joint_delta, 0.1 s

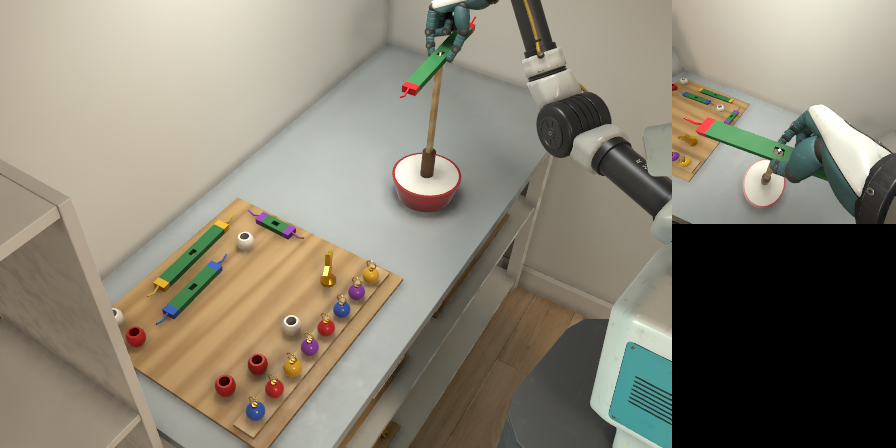R joints 89 22 56 41 -107 1, 661 -334 369, -6 39 -92, 99 16 1, 16, tips 14 20 124, 16 57 126, 6 45 63, -11 43 55, -22 42 50. Torso joints 247. Base. Camera -2 678 1074, 48 -52 -70, -74 -68 0

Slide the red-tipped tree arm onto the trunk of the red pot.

R498501502501499504486t502517497i503482493m500500500r500500500l500500500 B500500500
